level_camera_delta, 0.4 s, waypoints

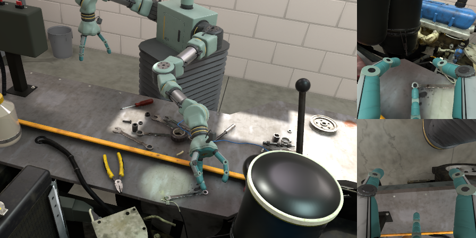R -350 675 1380, 0 100 0, 65 0 -76, 142, tips 0 -82 147, 71 41 147, -71 41 147. L 162 752 690, 18 42 -89, -73 -55 -41, 86, tips 0 47 146, 40 -23 147, -50 -33 146. Camera 796, 5 60 80, 100 -9 0

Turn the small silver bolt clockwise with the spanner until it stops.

R500501498500500500500 L500504498501500500481t500503500i503498500m530529498
